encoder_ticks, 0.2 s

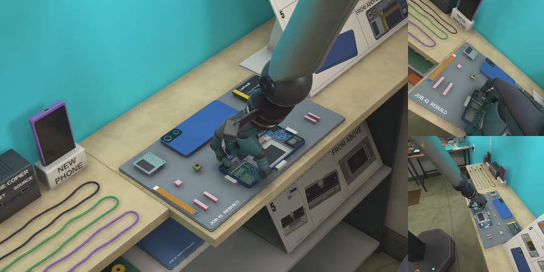R joints 14 60 9 99 -2 -6 -15, 565 -24 23, -15 -2 -99, 98 11 -15, 37, tips 15 10 115, 15 81 115, 7 43 74, -9 40 66, -21 39 60. Torso joints 830. Camera -85 541 834, 61 -46 -64, -64 -76 -6
2205,2734,2152,3176,2024,1976,1875,37,15,10,115,15,81,115,7,43,74,-9,40,66,-21,39,60,830

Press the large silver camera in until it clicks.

2200,2714,2146,3183,2029,2002,1878,42,15,10,115,14,90,118,6,43,73,-10,40,66,-21,39,60,830
